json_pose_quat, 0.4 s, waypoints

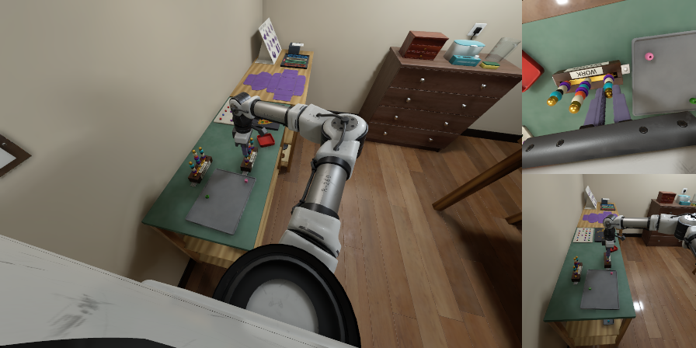R 769 228 113, 0 0 -100, -100 -7 0, 13. Base. Camera 243 19 661, 60 16 -79, 25 -97 0
{"arm": {"position": [0.769, 0.228, 0.113], "rotation": [0.001, -0.730, 0.683, 0.000], "gripper": 0.013}, "base": [0.000, 0.000, 0.000]}

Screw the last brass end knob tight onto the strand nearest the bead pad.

{"arm": {"rotation": [0.001, -0.656, 0.755, 0.000], "gripper": 0.023}}
